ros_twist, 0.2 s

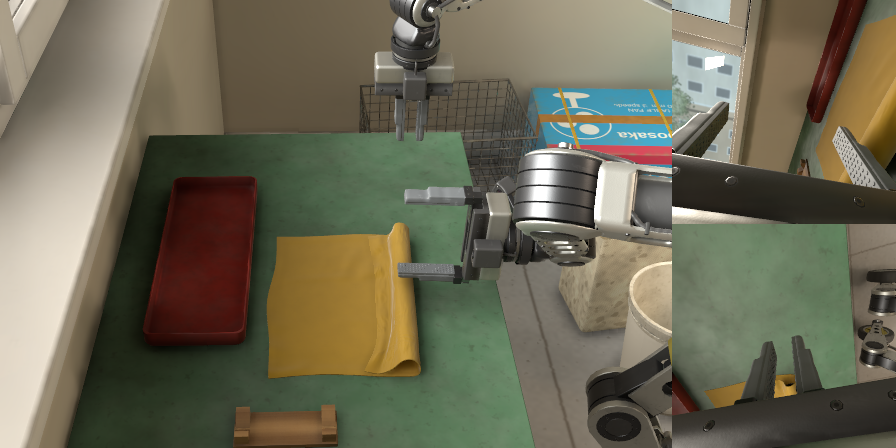R 534 -194 892, 0 0 -100, -99 -16 0, 18. L 506 57 892, 99 17 3, 3 0 -100, 110. Base. Camera 440 992 1631, 14 -78 -61, -99 -17 0

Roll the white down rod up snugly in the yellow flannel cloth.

right_twist: {linear: {x: 0.000, y: 0.000, z: 0.000}, angular: {x: 0.00, y: 0.00, z: 0.00}}
right_gripper: {position: 0.018}
left_twist: {linear: {x: -0.001, y: -0.001, z: -0.060}, angular: {x: 0.00, y: 0.00, z: 0.00}}
left_gripper: {position: 0.110}
cmd_vel: {linear: {x: 0.000, y: 0.000}, angular: {z: 0.00}}
